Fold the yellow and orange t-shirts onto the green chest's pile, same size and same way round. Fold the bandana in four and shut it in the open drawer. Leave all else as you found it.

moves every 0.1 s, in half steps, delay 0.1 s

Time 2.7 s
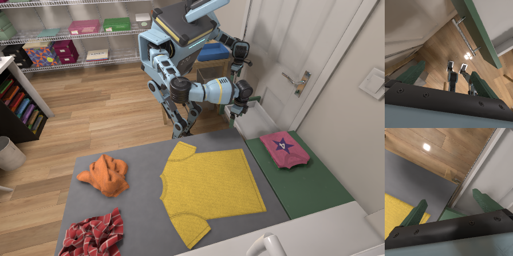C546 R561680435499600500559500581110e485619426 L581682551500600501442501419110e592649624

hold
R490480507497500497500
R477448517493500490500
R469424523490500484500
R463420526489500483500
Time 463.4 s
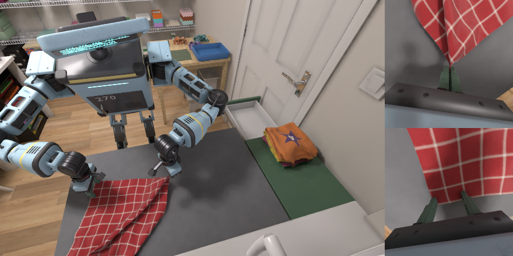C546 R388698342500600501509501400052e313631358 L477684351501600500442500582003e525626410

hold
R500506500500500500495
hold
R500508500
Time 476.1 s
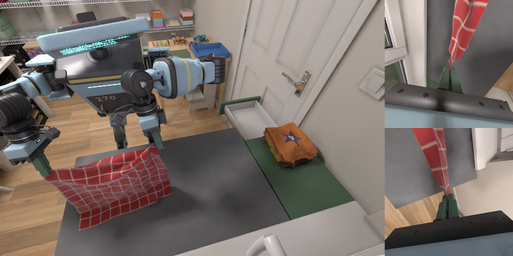C546 R386628324506596472520471406002e310598357 L474619343521594475481529594003e519583406

R492536534510500501500 L495536534508500503500
R492536534508500503500 L493536535508500503500
R495536534508500503500e489512503 L493536535510500501500
R495536534510500501500e487508504 L495536534510500501500
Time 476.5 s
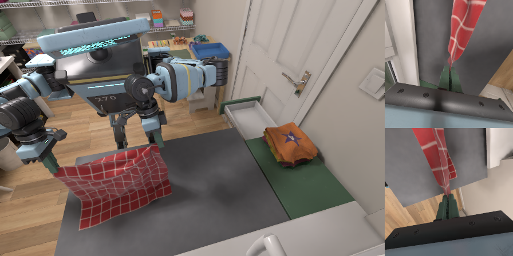C546 R384635330505597477520477405002e308601357 L472625350519596480480524595003e521586407

R493536533510500501500e487512504 L493536533510500501500
R493536533508500503500 L493536533508500503500
R493538533508500503500 L493538533508500503500
R493538533510500501500 L493538533511500503500
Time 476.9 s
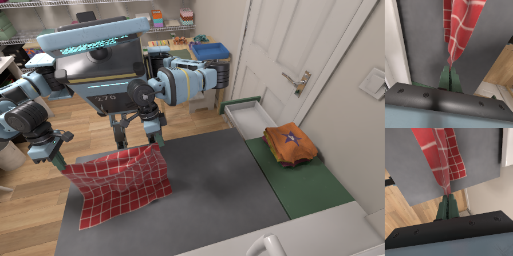C546 R383642337503599484520483403002e306603358 L471633357518597486480517596003e523589408

R493538533513500501500 L495536531511500503500
R495538531511500503500 L495538531511500503500
R495538531511500503500 L495538531510500501500
R495538531510500501500 L495538531510500501500
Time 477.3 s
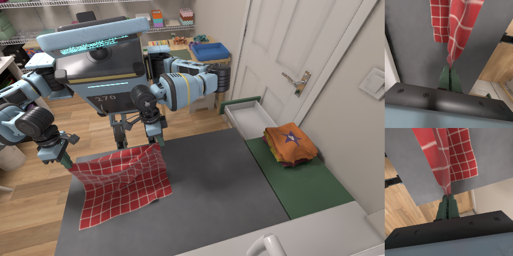C546 R381652345501600492520492402002e304609358 L469642365516599495480508598003e525594409

R493540530510500501500 L494538528511500503500
R493536527510500501500 L494536525511500503500
R496522518507500501500 L497522517507500501500
L499508507
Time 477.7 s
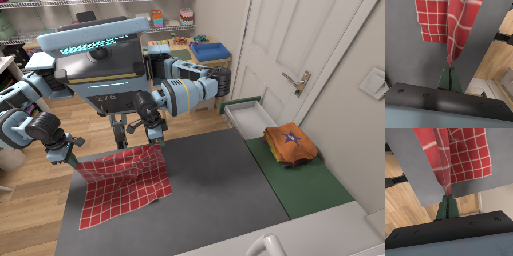C546 R380659351500600499520499402002e303613359 L468650370515599502480501598003e526598409

hold
hold
hold
hold
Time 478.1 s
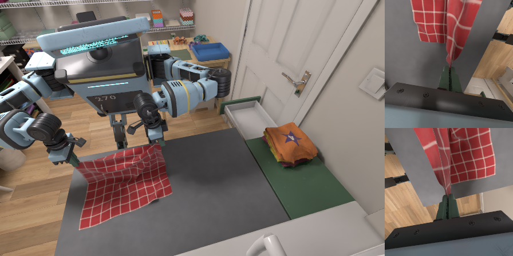C546 R380660351500600499520499402002e303613359 L468650371515599503480500598003e526598409

hold
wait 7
R497494514507500501500 L497498511506500500500
R494486525511500503500 L493498524511500503500e501494501
R493482533514498503500 L493496530514500503500
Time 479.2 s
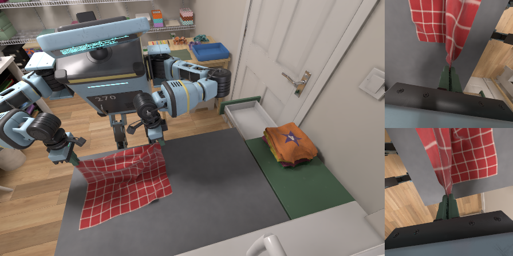C546 R379659353500600503520503402002e303613359 L468650372515599505480498598003e526598409

R492482534516498504500 L495496531514500503500
R492482534516500504500 L493498533514500503500
R492484534514500503500 L495500534514498503500
R493486535516500504500e497490500 L493500535517498503500
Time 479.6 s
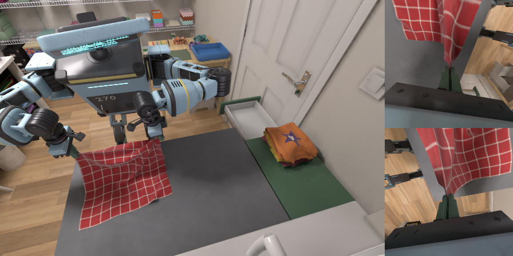C546 R378655360497599513521513403002e303612359 L466650379512598516480487597003e526598409

R492488537518500504500 L492500534518500504500
R492488537518500504500 L490500535518500504500
R492488537517500503500 L492500537517500503500
R492488537517500503500 L493500538517500503500
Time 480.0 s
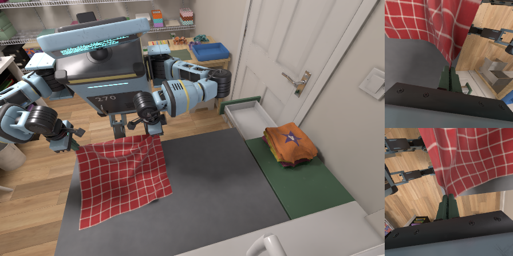C546 R376652368495597525520526405002e303611359 L464650387509596528480474594003e526599409

R493490535516500504500 L493500535516500504500
R496494521511500503500 L496500521
L499500507504500501500
hold
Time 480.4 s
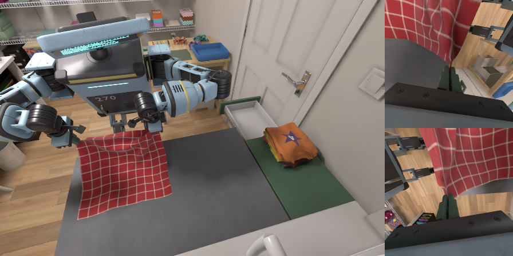C546 R375650374493594534519534408002e303611359 L463650393508593536480466592003e527600409

R500502500
hold
hold
hold
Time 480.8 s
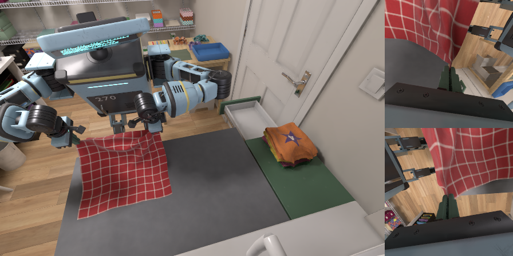C546 R375650374493594534519535408002e303611359 L463650393507593537480465592003e526601409

hold
hold
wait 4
R501512487500498500500 L503504489500502500500
R503526475 L504510476499502501500e494498494
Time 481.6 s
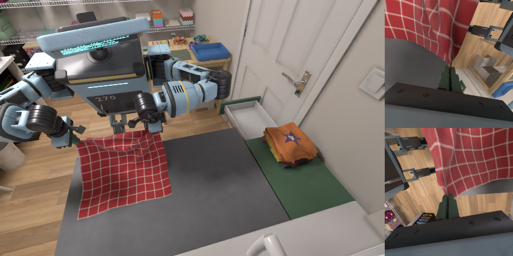C546 R375651374493594534520534408002e303611359 L463650392507593536481465592003e526601409

R504532467500498500500 L505512469499504501500
R503530466500496500500 L505510466499504501500
R503528466 L505512466499504501500
R504526465499498501500 L505514463499504501500
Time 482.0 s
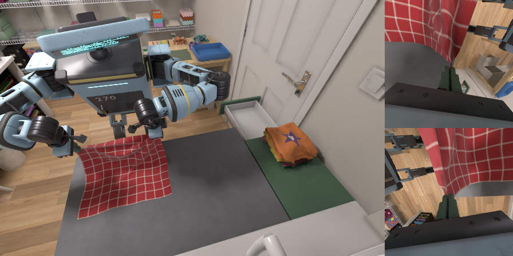C546 R376657367492594534522535409002e304614359 L464652386507593536483466592003e525601408

R504524465500498500500 L507516462500504503500
R505522463 L507516462501504504500
R505518463503498500500 L507514459503506503500
R505514466504498501500 L507512459503508503500e482500482
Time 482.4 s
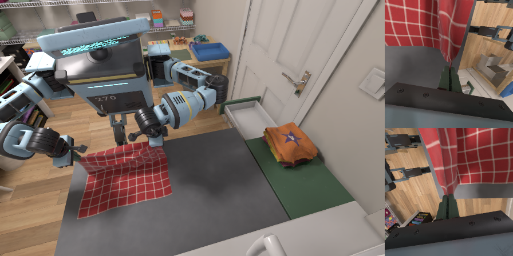C546 R377663358491593534523535409002e307617358 L466656376506593536488465593003e522604404

R504514467504500501500 L507514459504508501500e482492482
R504514467504500501500e513490493 L507514459503506503500e480486483
R504514467504500501500e514480491 L507516459503506503500e480494483
R505508466503500500500e516482493 L507512459503506503500
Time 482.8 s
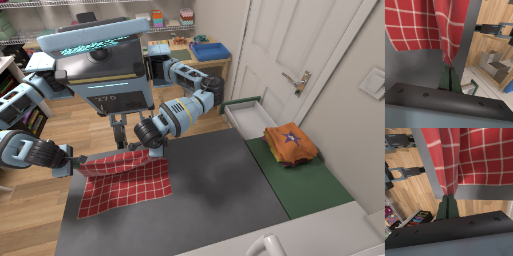C546 R377665352490592537523539411002e309617357 L467658369507592539493462592003e519603401

R504514467504500501500 L507520462504506501500
R504516467504500501500 L507520462504508501500
R504520467504500501500 L507520462504508501500
R503522469504500501500 L505522466504508501500
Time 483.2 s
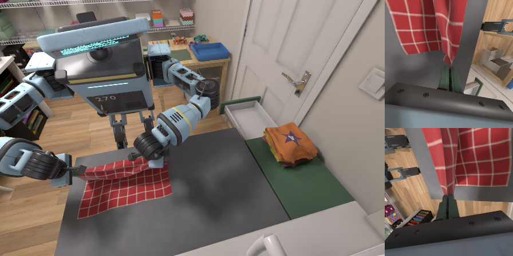C546 R379668345490591540523541412002e313616355 L469662360507591542498458591003e515604397

R504522470504500501500 L505526466504506501500
R504524470506500503500 L505528466506506503500
R504526470507500501500 L505530469506508503500
R504526473506500500500 L505530469504508501500
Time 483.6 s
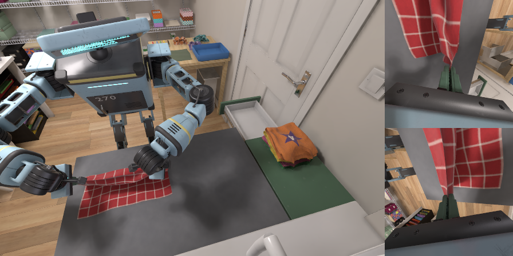C546 R379673338489589544522545414002e319618354 L470668353508589545503454589003e509608392

R503526475504500501500 L504530470504506501500
R501526476506500503500 L506532472506506503500
R503528477507500501500 L504534473506508503500
R504528479507500501500 L504536476507508501500
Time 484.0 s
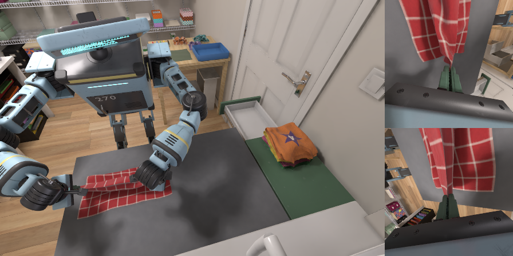C546 R380679333488587548521549416002e325621353 L472675347508587549509451587003e502612388

R501528482506500503500 L503536477507506501500
R501528484507500501500 L504536479507506501500
R501528484507500501500 L503538480506506500500
R501526487508500503500 L503538483506506500500
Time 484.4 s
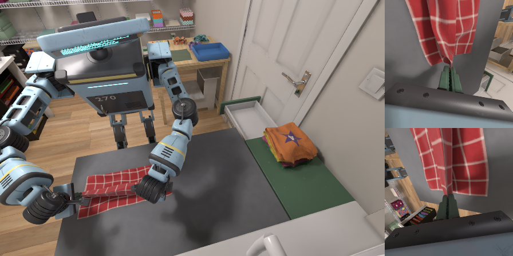C546 R380685329487584552521554418002e332624353 L472682342510584553514446583003e493618384

R501516493 L501522490506504500500
L501506496
L500500500499502499500
hold
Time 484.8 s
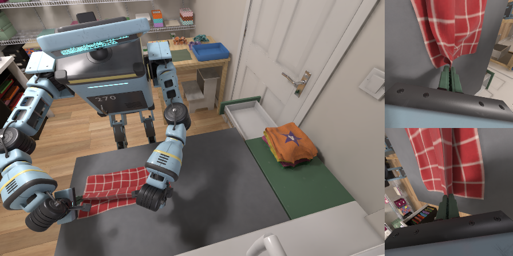C546 R381688327486583555520556420002e337626353 L472687340511583555516444581003e485622382

hold
hold
hold
R500508497497500500500 L501510496499498501500
R500516492496500499500 L501520493496498501500
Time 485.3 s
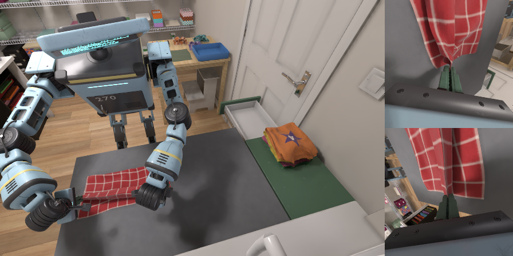C546 R381688327486583554520556420002e337626353 L473687340511583555516444581003e485622382

R501522490494500497500 L501526493494498503500
R501520490493500499500 L503524492494498503500e499504501
R501520490493500499500 L503524492493498501500
R503518492493500499520 L501520493493498501519
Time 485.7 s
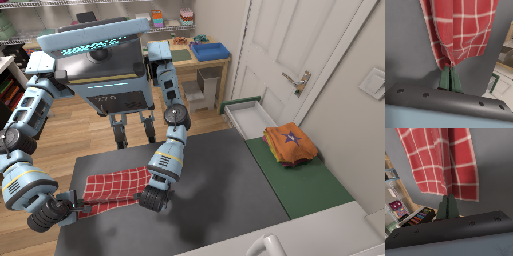C546 R381692325487585550521552417002e337628353 L473692339509585552515448584003e485624382

R501508496493500499500 L503510497493498501500
R500496500490500499500 L501498499490500501500
R501494490489500497500 L497494492487500501500
R506498477487500496500 L496496482486500503500
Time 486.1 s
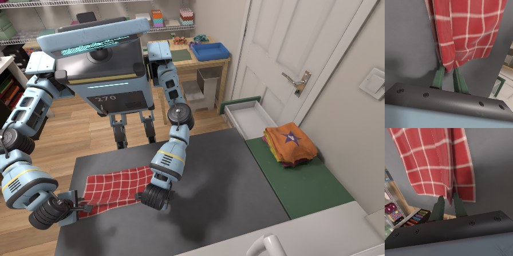C546 R381693324489589544522545414022e334627353 L473693337508589545515455588022e489623384

R507500470487500496500 L496500476487500504500
R507498470487500496500 L496500476487500504500
R508498472487500496500 L494500477487500501500
R508498472486500497503 L497498477487500501504
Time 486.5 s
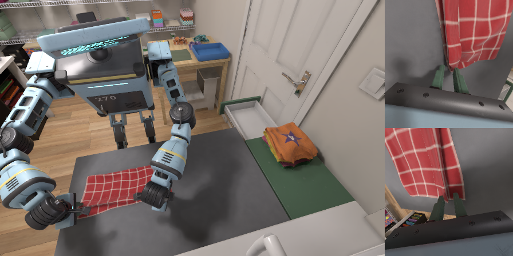C546 R383693317491593535523536410022e335626353 L472693332506593536516464592022e490622384

R508498472484500496500 L496498476486500503500
R507494473482500496506 L497494477483500503507
R504486479484500496500 L497486483483500503500
R503478486487500496503 L499478490486500503504
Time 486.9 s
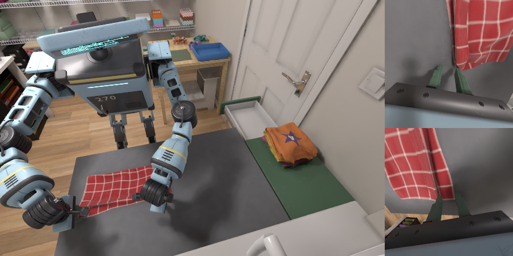C546 R384692312494597525524526406030e335625353 L472692328504596526516473595030e492621384

R503474492489500497500 L497474494489500503500e525476508
R501474496490500499500 L499474496490500501500
R501474496493500499500 L500474497493500501500
R499476496493500499500 L501476499493498501500
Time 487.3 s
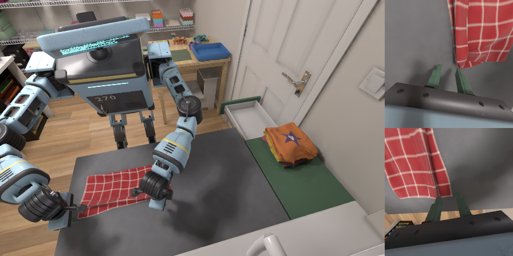C546 R384687311495598517524518405033e331622352 L471687327503598518517482597034e497617386

R501484499 L499484499
R500494500500500500503 L500494500500500500503
hold
hold
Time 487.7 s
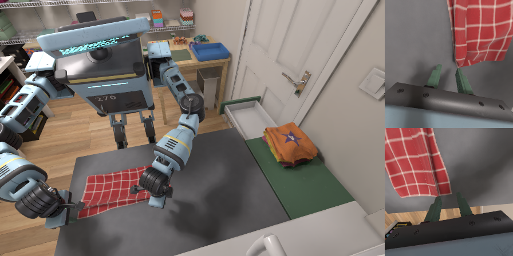C546 R384684310496599515524516404036e329620352 L471684327502599516516484597037e500615387

hold
L500500500
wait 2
R503496517496502499497 L479496510496492501497
R507490532492504497500 L456490521490484501496
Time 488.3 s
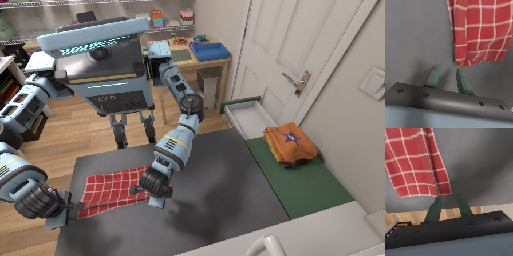C546 R385684311496599515524516404036e329620352 L471684327502599516516484597036e499615387

R507490538489504497500 L448488527489480500500
R507494538489504497500 L449494529490480501500
R507498538492504497500 L448500527490482501500e510490504
R509500537492504497497e476494504 L449502529492482500500
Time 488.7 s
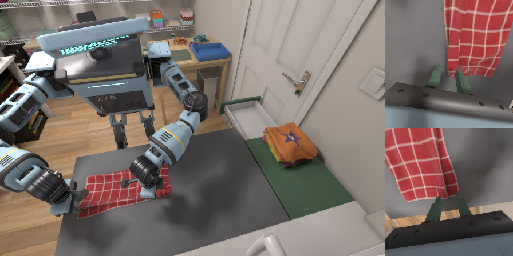C546 R386682319498600507522507403033e322619353 L460682332500600508502492600033e503614389

R510504538492504497500 L451504530492484500497
R510508538493502499500 L452508531492488500500
R507516538493502499500 L453516530494488500500
R509518537493502499500 L455518529494488500500
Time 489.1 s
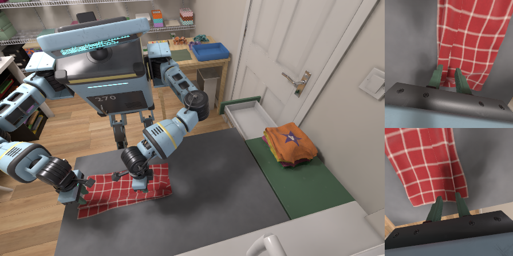C546 R388684327500600501519501402030e317619354 L449684338500600501491499600030e504613389

R509522537493502499500 L456522530492488500500
R507524532493502499497 L459524527492490500500
R506516520 L475516517497494500500
hold
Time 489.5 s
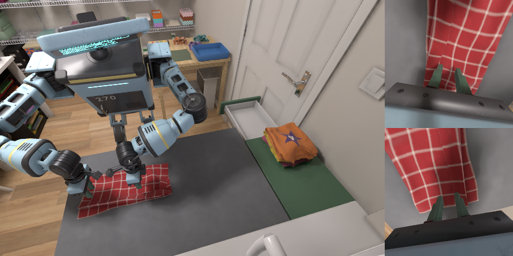C546 R390689335501600496518496402027e315622355 L440689344501600496483504598030e501615388

R500500500 L500500500
hold
hold
hold
R497508500 L508508497
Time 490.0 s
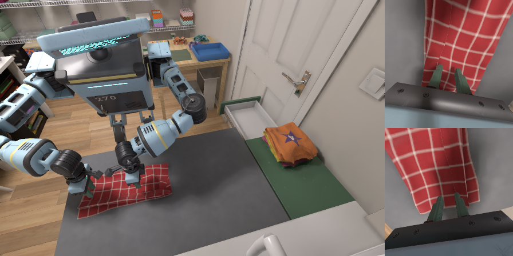C546 R390689335501600496518496402027e315622355 L440689344500600496482504598030e501615388

R494516500 L516514496
R493520499501502501500 L518518496
R492520497 L518518496
R493518499 L520518497501500499500
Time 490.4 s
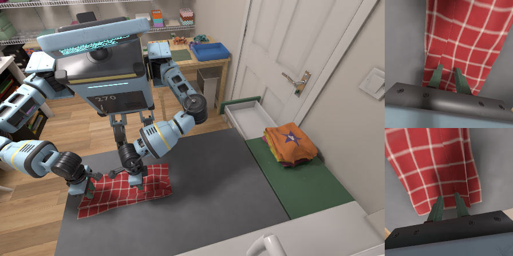C546 R388692334500600497517497402027e315623356 L443692343500600496482504598030e503617389

R493518499501500499500 L520518497
R493518499 L518518496
R493518499501500501500 L516516496
R496512499501500501500 L510510499501500501500
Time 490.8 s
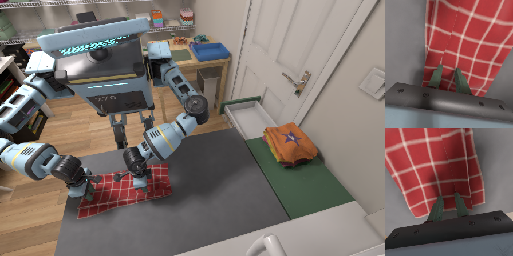C546 R387696334500600497517497402027e314625356 L447696343501600497482503598030e504619390

hold
hold
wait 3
L500502500
R500502500 L500504500
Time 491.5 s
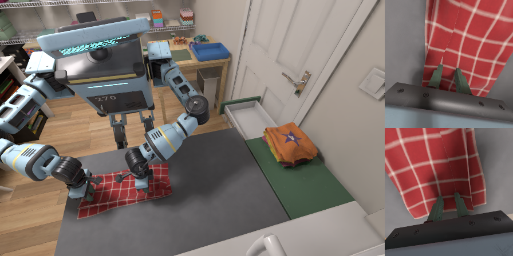C546 R387697334500600498517498402027e314626356 L448696343500600497482503598030e505620391

R500504500 L500504500
L500504500
R500504500 L500506500
R500504500
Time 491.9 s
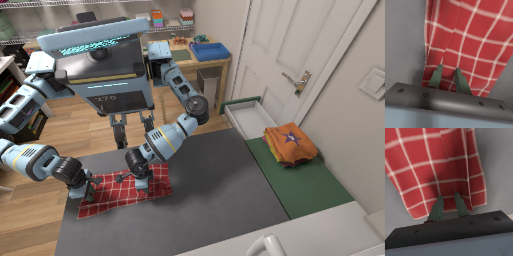C546 R387697334500600498517498402027e314626356 L448697343500600497482503598030e505620391

R500504500 L500504500
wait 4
R500504500503500500500 L500504500503500500500
L500502500506500500500
R500504500503498500500
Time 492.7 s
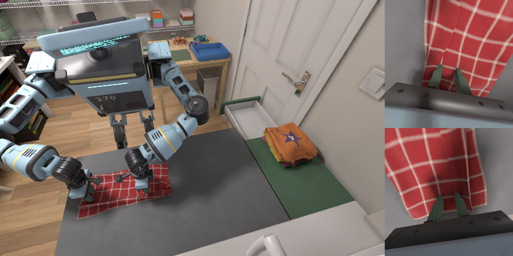C546 R387698334500600499517499401027e314626356 L448697343500600499482501598030e504620390

L500504500
hold
hold
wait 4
R500502500499500501500 L500504500499500501500
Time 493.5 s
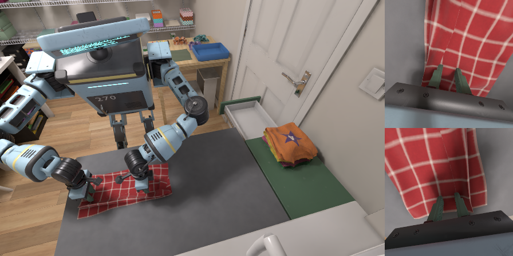C546 R387698334500600499518499402027e314626356 L448697343500600499482501598030e504620390

R500502500499500501507 L500504497499500501506
R501504496500500500500 L501504496
R501504493501500499511 L501504493500500500509
R500504492 L501504493
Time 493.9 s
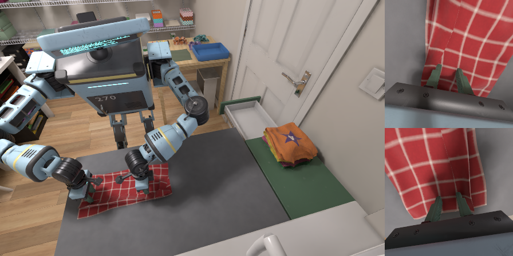C546 R387698333500600499518499402041e315626356 L448697342500600499482501598042e504620390

R500504492500500500506 L501504493500500500506
R501502490 L503504492
R501504490500500500506 L503504492503500500506
R501504490 L501504490
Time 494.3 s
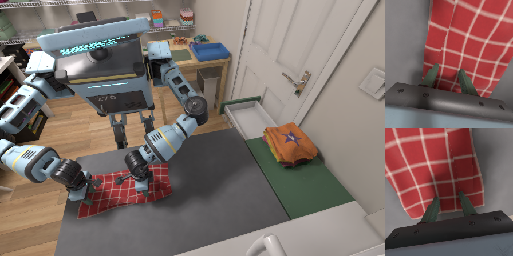C546 R387697332500600499518499402052e315626356 L448697341500600499482501598053e504620390

R500502492500500500507 L503504492500500500506
R501502490 L503504492
R501504490500500500506 L503504492500500500507
R501504490 L503504492
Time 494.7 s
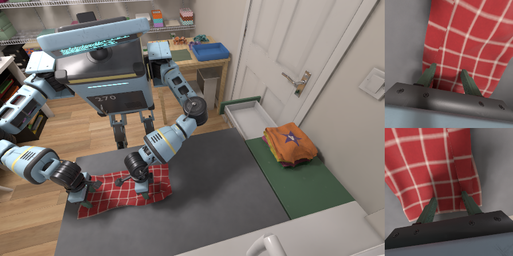C546 R387697331500600500518500402065e316626356 L448697339500600499482501598065e503620390

R501502490500502500507 L503504492501500501506
R501502490 L503504492
R501504493 L503504492
hold
